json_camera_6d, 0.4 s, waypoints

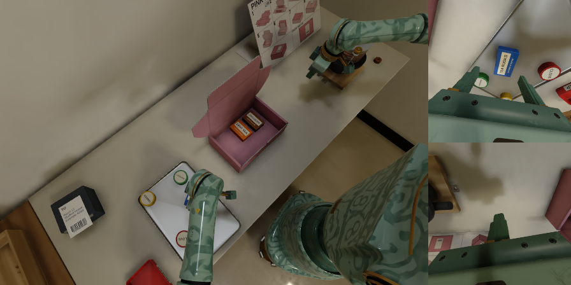R 373 -264 851, -9 28 96, -60 75 -27, 0. L -56 176 732, -17 31 94, -33 87 -35, 85. Base. Camera 827, -3 -39 -92
{"right": {"position": [0.373, -0.264, 0.851], "rotation": [0.796, 0.597, -0.098, -0.598, 0.754, -0.273], "gripper": 0.000}, "left": {"position": [-0.056, 0.176, 0.732], "rotation": [0.927, 0.372, 0.045, -0.334, 0.875, -0.351], "gripper": 0.085}, "base": [0.000, 0.000, 0.000]}

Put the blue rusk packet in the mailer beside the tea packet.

{"right": {"position": [0.373, -0.264, 0.852], "rotation": [0.796, 0.597, -0.098, -0.598, 0.754, -0.272], "gripper": 0.000}, "left": {"position": [-0.063, 0.187, 0.736], "rotation": [0.934, 0.353, 0.053, -0.312, 0.879, -0.359], "gripper": 0.085}, "base": [0.000, 0.000, 0.000]}
